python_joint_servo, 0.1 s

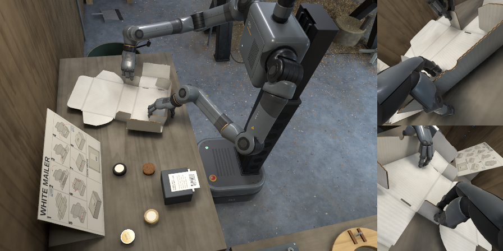R joints 38 36 -30 74 78 -71 -61, 634 -182 67, 7 -1 -100, 18 98 1, 0, tips 16 36 123, 24 50 125, 6 45 64, -14 43 56. L joints 17 32 -59 109 -1 -63 55, 483 26 17, 4 0 -100, -96 29 -4, 88, tips 17 3 123, 29 -101 125, 6 -103 125, -18 -102 121. Torso joints 710. Base. Camera 580 927 1105, -16 -59 -79, -99 13 10
right.servo_j([0.662, 0.625, -0.518, 1.296, 1.362, -1.238, -1.069])
right.gripper.move(0.000)
right.move_thumb(0.016, 0.036, 0.123)
right.move_index(0.024, 0.050, 0.125)
right.move_middle(0.006, 0.045, 0.064)
right.move_ring(-0.014, 0.043, 0.056)
left.servo_j([0.291, 0.565, -1.033, 1.900, -0.020, -1.104, 0.963])
left.gripper.move(0.088)
left.move_thumb(0.017, 0.003, 0.123)
left.move_index(0.029, -0.101, 0.125)
left.move_middle(0.006, -0.103, 0.125)
left.move_ring(-0.018, -0.102, 0.121)
torso.move(0.710)
base.move(0.000, 0.000, 0.000)

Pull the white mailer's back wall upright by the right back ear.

right.servo_j([0.740, 0.579, -0.533, 1.169, 1.392, -1.269, -1.168])
right.move_thumb(0.018, 0.053, 0.117)
right.move_index(0.023, 0.035, 0.118)
right.move_ring(-0.013, 0.043, 0.056)
left.servo_j([0.286, 0.519, -1.037, 1.861, -0.054, -1.146, 1.008])
left.gripper.move(0.087)
left.move_index(0.028, -0.101, 0.125)
left.move_middle(0.006, -0.099, 0.125)
left.move_ring(-0.017, -0.102, 0.121)
